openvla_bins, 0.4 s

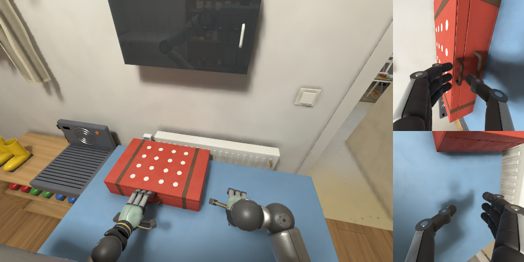R 137 296 668, 3 35 94, 25 -91 33, 49, tips 0 -13 145, 23 54 147, 0 54 147, -23 54 147. L -205 272 707, 18 -27 95, -9 95 29, 25, tips 0 23 144, 23 -20 146, 0 -20 146, -23 -20 147. Base. Head 12 41. Camera 774, 0 -75 -66

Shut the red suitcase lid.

128 128 128 128 128 128 101 128 128 128 128 128 128 128 128 128 128 128 128 127 130 122 128 128 128 51 128 128 128 128 128 128 128 128 128 128 128 128 128 128 128 128 128
